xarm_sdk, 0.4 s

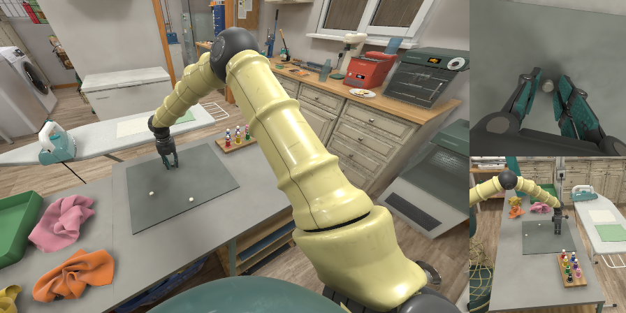R 850 35 30, 1 0 -100, -5 -100 0, 31. Base. Camera 129 -31 626, 71 -28 -65, -37 -93 0
arm.set_servo_cartesian([850.2, 35.4, 29.7, 180.0, -0.4, -3.0])
arm.set_gripper_position(237)
base.move(0.0, 0.0, 0.0)

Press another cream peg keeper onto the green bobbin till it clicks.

arm.set_servo_cartesian([850.3, 35.4, 30.4, 180.0, -0.3, -3.0])
arm.set_gripper_position(0)
